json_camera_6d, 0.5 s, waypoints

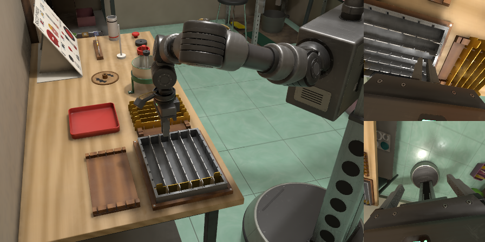R 336 -439 1468, 0 81 58, 68 -43 60, 110. L -53 32 1249, 0 82 57, -28 -55 79, 11. Camera 826, 0 -81 -58
{"right": {"position": [0.336, -0.439, 1.468], "rotation": [-0.735, -0.396, 0.551, 0.678, -0.425, 0.599], "gripper": 0.110}, "left": {"position": [-0.053, 0.032, 1.249], "rotation": [-0.959, 0.164, -0.232, -0.284, -0.550, 0.785], "gripper": 0.011}}

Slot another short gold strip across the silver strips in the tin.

{"right": {"position": [0.336, -0.439, 1.468], "rotation": [-0.735, -0.396, 0.551, 0.678, -0.425, 0.600], "gripper": 0.110}, "left": {"position": [-0.086, -0.031, 1.342], "rotation": [-0.961, 0.161, -0.223, -0.276, -0.558, 0.783], "gripper": 0.011}}
